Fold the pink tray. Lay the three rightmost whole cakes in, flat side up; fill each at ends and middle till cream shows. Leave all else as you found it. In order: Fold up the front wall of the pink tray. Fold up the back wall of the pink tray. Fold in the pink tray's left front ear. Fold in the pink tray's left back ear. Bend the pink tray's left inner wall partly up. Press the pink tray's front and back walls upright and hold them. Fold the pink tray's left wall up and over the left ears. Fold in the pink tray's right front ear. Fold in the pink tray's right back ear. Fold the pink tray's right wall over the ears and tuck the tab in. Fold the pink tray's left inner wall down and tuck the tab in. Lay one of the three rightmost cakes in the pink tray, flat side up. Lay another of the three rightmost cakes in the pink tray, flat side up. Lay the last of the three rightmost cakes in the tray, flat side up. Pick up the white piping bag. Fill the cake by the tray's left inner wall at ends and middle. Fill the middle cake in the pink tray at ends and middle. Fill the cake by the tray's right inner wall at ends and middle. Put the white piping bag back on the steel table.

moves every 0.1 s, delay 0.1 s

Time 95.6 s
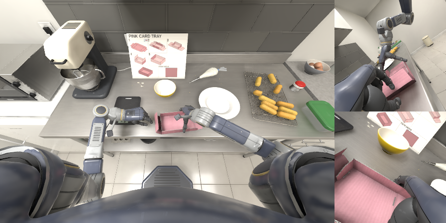C558 R527651331486599493489505599096t527470615i522607620m504608628r483640603l461625583e606605268 L477644322553585506416553490009t521471624i520436625m506460564r490462559l479462554e431627246 E500558

L514505501501500494500
L513502501500500497500e501500500
L511502501500500499500i501499500e499500501
L510503501i501498500e501501500
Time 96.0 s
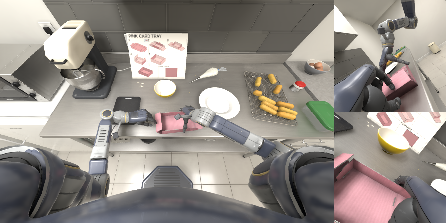C558 R527651331486599493489505599096t527470615i522607620m504608628r483640603l461625583e606605268 L483646323561579507422562491008t521471624i520436625m506460564r490462559l479462554e434627246 E500558

L510502500i502498500e501501500
L509501500
L508499500
L509497500i499502500
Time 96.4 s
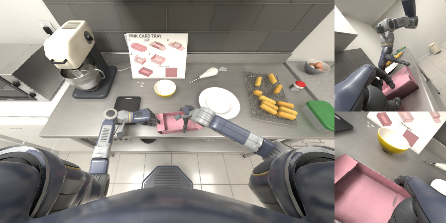C558 R527651331486599493489505599096t527470615i522607620m504608628r483640603l461625583e606605268 L487647324561579507422562491010t521471624i522434625m506460564r490462559l479462554e434627246 E500558

L509495501500500501500i497504500
L509495501500500502500i496505500
L508496500500500502500
L508496500500500502500t500500501i499502500
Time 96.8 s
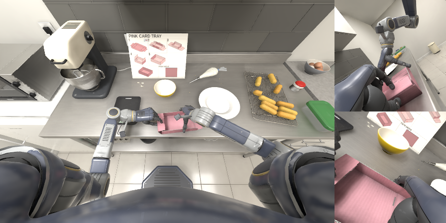C558 R527651331486599493489505599096t527470615i522607620m504608628r483640603l461625583e606605268 L490645324560579507421561491009t521472624i520436625m506460564r490462559l479462554e434627247 E500558

L507497500500500503500i501499500
L506499501500499506500t501499501i504497500
L506500501499500512500t501498500i504494500
L506501500497500519500t501497499i505494499
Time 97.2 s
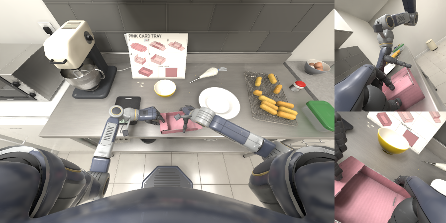C558 R527651331486599493489505599096t527470615i522607620m504608628r483640603l461625583e606605268 L494644324555583507417556490010t521473625i520436626m506460564r490462559l479462554e433627248 E500558

L506503499497500522500t500497498i503495499
L505504500498500522500t501498498i501499500
L504505500499500518500t502500498i497503500
L503507500499500514500t502501500i495506501
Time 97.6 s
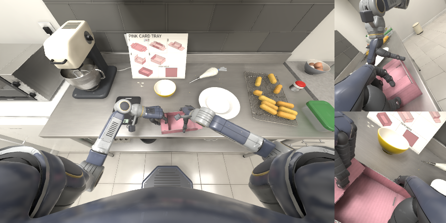C558 R527651331486599493489505599096t527470615i522607620m504608628r483640603l461625583e606605268 L495646325527596503404527489010t522470624i525430625m506460564r490462559l479462554e425623257 E500558

L501508499499499509500t502503501i495507500e494494512
L499507499499499504500t501503502i496507500
L498505500500500501500t501503502i498506499
L498504499t498500502i501504500
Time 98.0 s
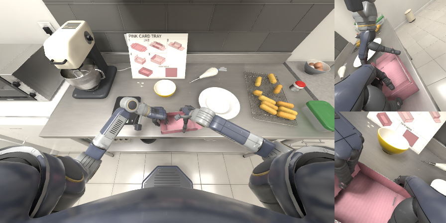C558 R527651331486599493489505599096t527470615i522607620m504608628r483640603l461625583e606605268 L495649324512599501401512488010t524474624i519437625m506460564r490462559l479462554e422621263 E500558

Lt497498500i503500500
Li504496499
Li504493500
Li504494499
